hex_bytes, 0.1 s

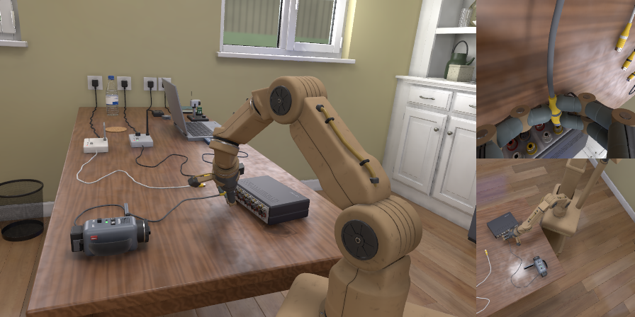R -11 363 858, 2 78 63, -39 -57 72, 4, tips 0 -11 108, 10 7 109, -10 10 110. Camera 402, 2 30 96, 100 -6 0

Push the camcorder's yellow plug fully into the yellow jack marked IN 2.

7FB81080B8037E584EFFF800800800800800800800800800
